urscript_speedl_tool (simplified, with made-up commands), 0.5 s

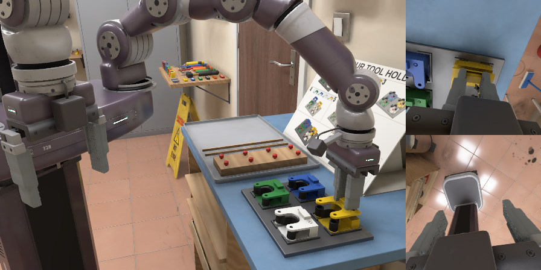R -190 215 408, 0 100 0, -59 0 -81, 94. L 271 382 594, 1 100 0, 23 0 -97, 25. Base. Camera 444, -2 37 93, 100 4 0

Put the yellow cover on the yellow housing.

right: speedl(in_tool([0.000, 0.000, 0.000, 0.00, 0.00, 0.00]), a=5)
right: rq_move(0)
left: speedl(in_tool([0.001, -0.001, 0.016, 0.00, 0.00, 0.00]), a=5)
left: rq_move(255)
set_base([0.000, 0.000, 0.000])
